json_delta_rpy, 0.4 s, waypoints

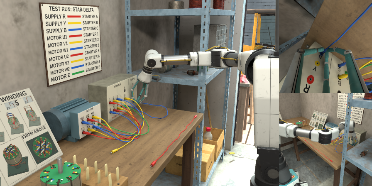R 729 -512 47, 35 -3 -94, -8 100 -6, 5, tips 0 -11 198, 6 6 198, -3 6 197. Base. Camera 74 900 533, 40 -88 -27, -91 -41 -1

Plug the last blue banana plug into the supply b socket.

{"arm": {"position": {"x": 0.8, "y": 2.9, "z": 0.1}, "rotation": {"roll": 0.4, "pitch": -0.5, "yaw": 0.5}, "grip": 0.17, "thumb": {"thumb_x": 0.0, "thumb_y": -9.1, "thumb_z": 1.1}, "index": {"index_x": 13.6, "index_y": 4.7, "index_z": 1.9}, "middle": {"middle_x": -17.3, "middle_y": 4.5, "middle_z": 3.0}}, "base": {"forward": 0.1, "left": 0.5, "turn_left": 0.0}}
